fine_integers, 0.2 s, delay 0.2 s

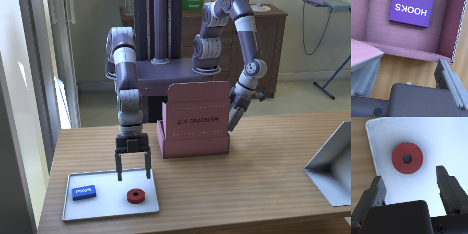R 685 -189 826, 35 -1 -94, -2 -100 0, 74. L 432 174 843, -1 -41 -91, -100 1 0, 80. Base. Camera 1639 -242 1514, -87 16 -46, 18 98 1
68504,-18932,82621,30872,-245,5541,7401,43151,17372,84271,19762,-20015,4196,7963,0,0,0

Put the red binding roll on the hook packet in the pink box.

71394,-18959,80097,30868,-242,5545,7401,43076,17254,83491,19860,-19999,4004,8022,20,13,3
